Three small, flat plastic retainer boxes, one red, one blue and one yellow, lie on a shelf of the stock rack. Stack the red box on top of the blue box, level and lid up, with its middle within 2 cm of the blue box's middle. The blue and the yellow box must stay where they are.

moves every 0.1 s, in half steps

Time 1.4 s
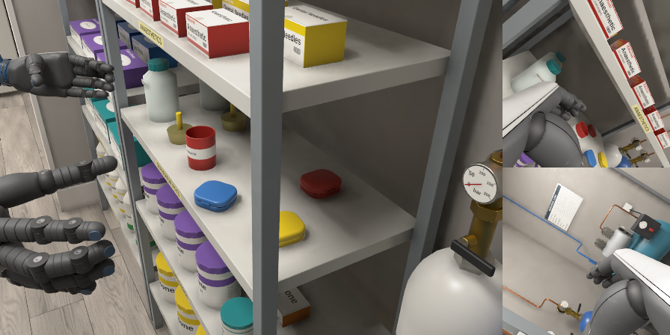C531 R451581368597486518518498402136t521485675i530648677m506649678r482650673l460647646e307588314 L398591505568496426427489433136t521515675i530352677m506351678r482350673l460353646e226610519

R498498502 L498498502
Ri499500500m500497500
Ri497500500m500473498r500485502l500497502
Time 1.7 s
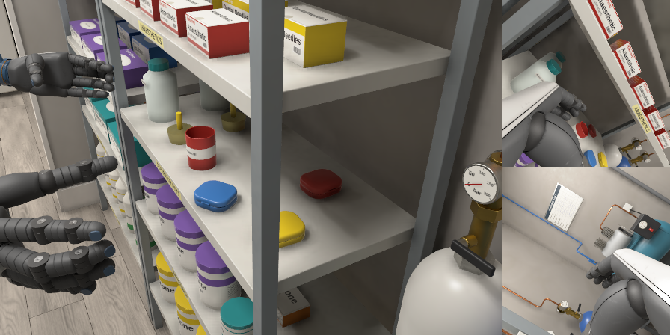C531 R451581368597487518518499402136t521485675i530648677m506648678r482650673l460647646e307588315 L398591505568496426427489433136t521515675i530352677m506351678r482350673l460353646e227610519

R496496499i494500500m501438479r501441491l502469509
Ri493500499m502425446r502417458l509424494
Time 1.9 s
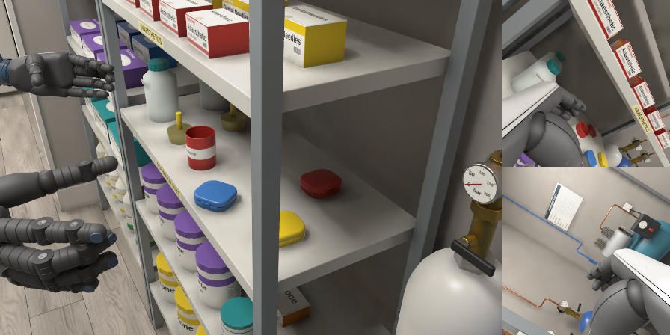C531 R451581368597487518518499402126t521485675i526648677m506615673r482624674l461637651e307588314 L398591505568496426427489433136t521515675i530352677m506351678r482350673l460353646e227610519

Rm503447440r503432425l510415454
Rm502479459r502471436l506448436
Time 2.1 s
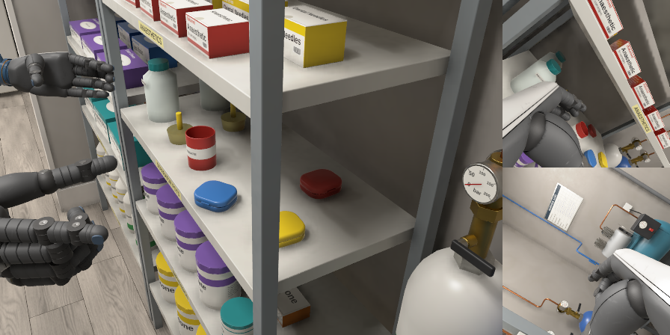C531 R451581368597487519518499402100t521484675i522644678m508567627r484561628l468567636e307588314 L398591505568496426427489433136t521515675i530352677m506351678r482350673l460353646e227610519

Rr501495468l501487452
Rm500499491l500502483
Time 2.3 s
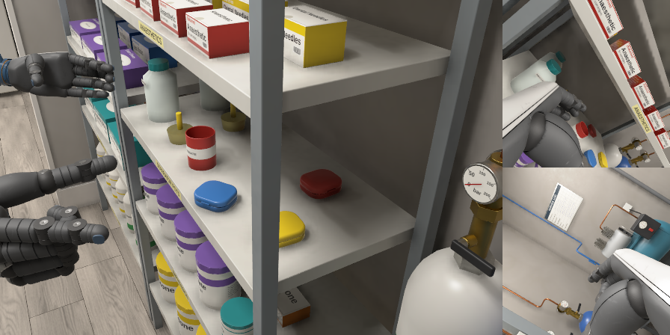C531 R451581368597487518518499402097t521484675i522643678m509562613r485557599l470553598e307588314 L398591505568496426427489433136t521515675i530352677m506351678r482350673l460353646e227610519

R498498502i500501500r501500497l501502492
R507504514500500502500t500503501i500498500
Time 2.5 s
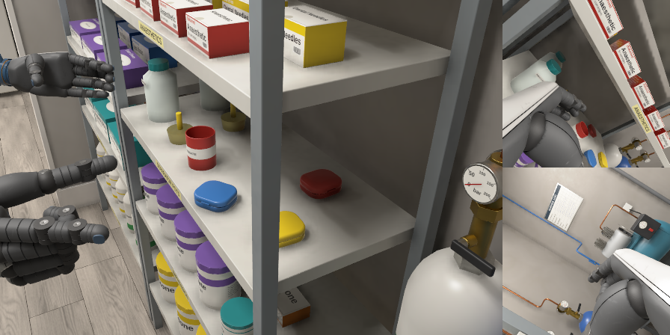C531 R451581368597487518518499402097t521484675i522643678m509562607r486557595l469555588e307588314 L398591505568496426427489433136t521515675i530352677m506351678r482350673l460353646e227610519

R522514531497498505500t500507501i500494500
R541524551496496509500t500510501i500491500m500500499
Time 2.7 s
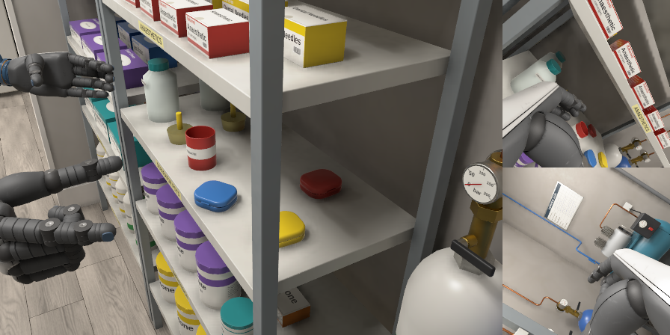C531 R452582370597488519518499402094t522486676i522641678m509562606r486557594l470556585e309591316 L398591505568496426427489433136t521515675i530352677m506351678r482350673l460353646e227610519

R554532568495494513500t500510501i500491500
R560536577495494515500t500510500i500495500e571548543
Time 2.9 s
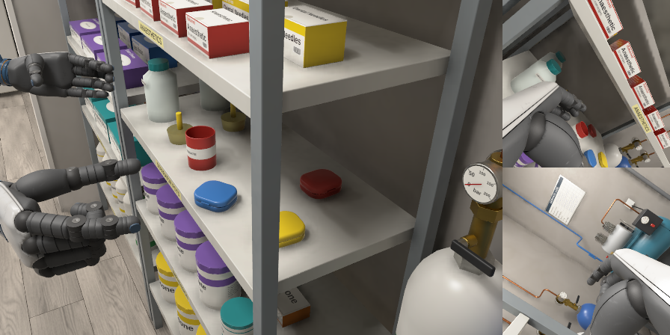C531 R459586377598493521520497402081t522495677i522633678m509562606r486557594l470556585e315595320 L398591505568496426427489433136t521515675i530352677m506351678r482350673l460353646e227610519

R563538582494494517500t500506500i500495500e576546546
R563540584494492519500i499497500
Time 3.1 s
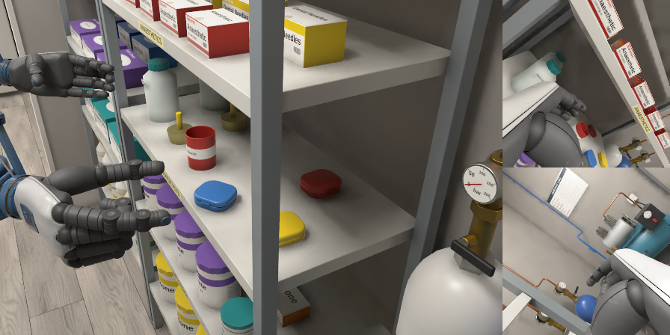C531 R465591386598498522522497403074t522501677i522631678m509562605r486557594l470556585e323601325 L398591505568496426427489433136t521515675i530352677m506351678r482350673l460353646e227610519

R563538584494492519500i499500500
R563540584494492521500t500507501i500493501m500500498r499500499l500500499
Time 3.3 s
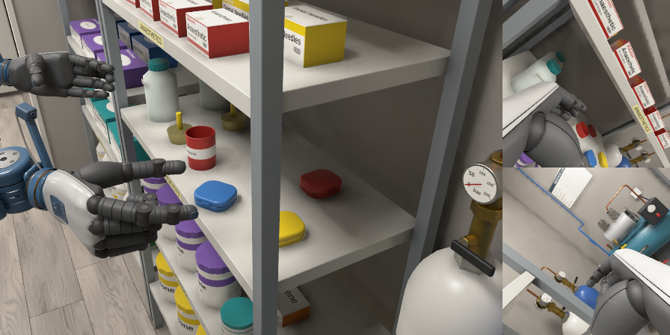C531 R470594392597503524524496403073t522501677i521629678m509562605r486557594l470556585e330605331 L398591505568496426427489433136t521515675i530352677m506351678r482350673l460353646e226610519

R565538582494490521500t499501500i500499500m501500500r499500500l500500499
R565538582491490523500m500500501l501500500e578524550
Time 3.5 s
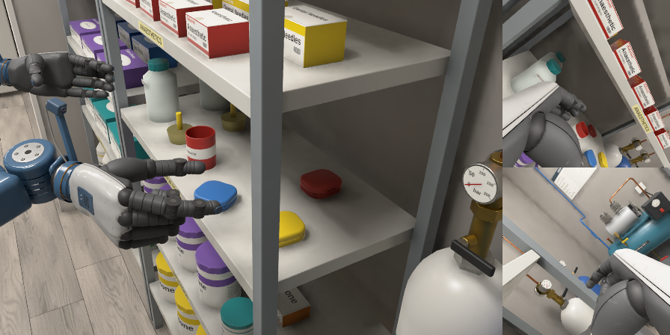C531 R479600403596512527527496404067t522505677i521625679m509562604r486557593l470556584e337609338 L398591505568496426427489433136t521515675i530352677m506351678r482350673l460353646e226610519

R563540582491490523500t500507500i500494500m500500499r500501498l500500498e579520553
R565540584491490525500t500500499i500501500m499500500r500500501l500500501e580518559 L496498499
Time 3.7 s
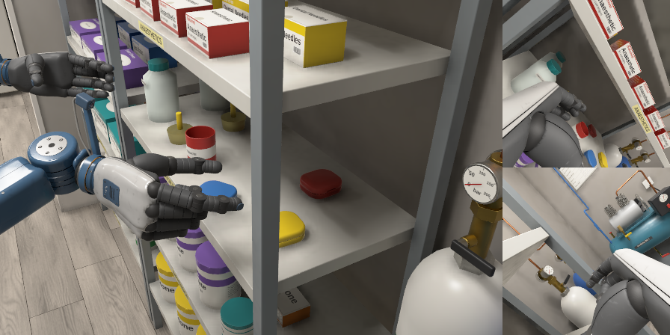C531 R486604411594519529530495405068t521505677i521626678m509562605r486557593l470556584e345611343 L398591505568496426427489433136t521515675i530352677m506351678r482350673l460353646e226610519

R565538582491490525500t500501500i500499500r500500501l500500501e579514563
R565534582491490527500t500497500i500505500m500500501e581510563
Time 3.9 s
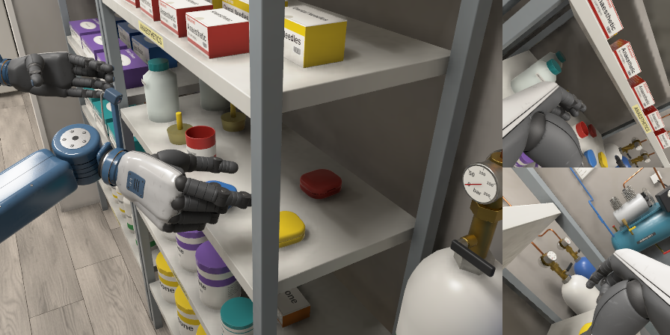C531 R493609420591528531534495406067t521505677i521626678m508562605r486557594l469556585e353613350 L398591505568496426427489433136t521515675i530352677m506351678r482350673l460353646e226610518

R565534582490488529500t500499500e583506566
R567532585492488531500e586500568
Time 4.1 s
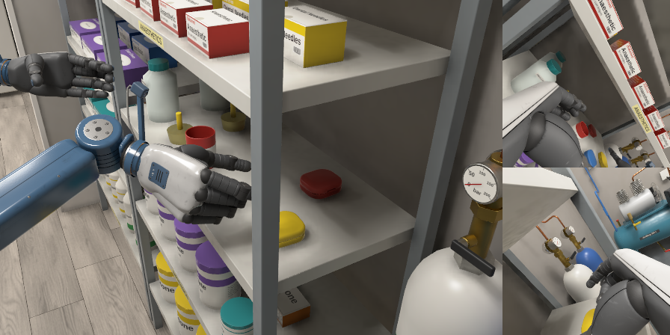C531 R499613429587537533537495407069t521505677i521628679m508562605r486557594l469556585e361614357 L398591505568496426427489433136t521515675i530352677m506351678r482350673l460353646e226610518

R567530585492488531500
R562526578492490531500
